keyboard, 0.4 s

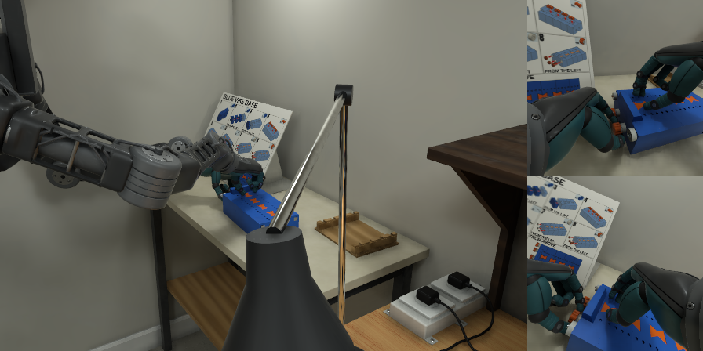R -46 517 1295, 6 95 32, 85 -21 49, 19, tips 16 30 124, 24 64 125, 6 64 125, -10 40 66. L -98 565 1339, 31 77 -56, -88 0 -48, 13, tips 15 -27 124, 15 -67 125, 7 -43 74, -10 -40 66. Base. Camera 595, 0 34 94, 100 0 0

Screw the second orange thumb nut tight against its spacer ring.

R> z18 L> d2 f2 w2 k4 j7 index 1 -1 0
